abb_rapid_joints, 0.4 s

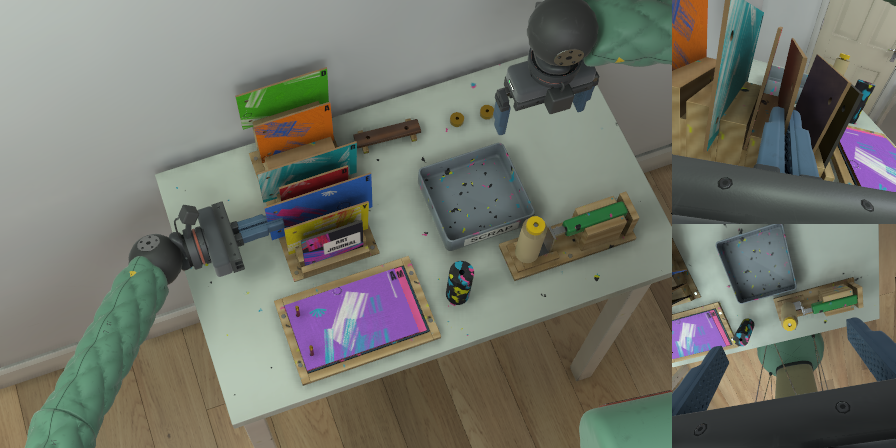R joints 101 40 -78 117 -74 103 -101, 634 -92 362, 0 0 -100, 0 -100 0, 110. L joints 69 68 -93 99 2 58 -113, 714 305 92, 3 -100 0, -100 -3 4, 2. Torso joints 614. Base. Camera -30 371 1708, 40 -9 -91, -30 -95 -4
T_ROB_R: MoveAbsJ [101.0,40.2,-78.1,116.7,-74.0,102.8,-100.8], vmax, fine, tool0;
T_ROB_R: g_MoveTo 110.0;
T_ROB_L: MoveAbsJ [69.3,68.5,-92.5,98.9,1.8,57.7,-112.5], vmax, fine, tool0;
T_ROB_L: g_MoveTo 2.5;
Set_torso [613.7];
Set_base [0.0,0.0,0.0];

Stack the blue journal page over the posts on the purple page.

T_ROB_L: MoveAbsJ [70.5,69.3,-91.7,100.2,1.3,57.2,-110.2], vmax, fine, tool0;
T_ROB_L: g_MoveTo 0.0;
